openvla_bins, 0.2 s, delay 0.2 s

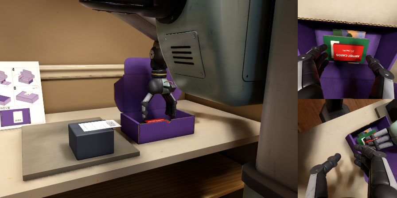R 212 -34 979, -25 93 -26, -95 -28 -12, 33, tips 0 -26 145, 23 25 146, 0 25 147, -23 25 147. L 36 60 920, -2 98 20, -88 8 -48, 100, tips 0 59 145, 23 -58 146, 0 -59 147, -23 -58 146. Base. Camera 321, 2 -98 -20

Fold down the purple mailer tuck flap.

126 100 124 91 151 143 55 128 128 128 128 129 128 128 129 128 128 129 128 124 125 126 137 128 137 168 128 123 129 128 134 128 128 133 129 128 134 128 128 128 128
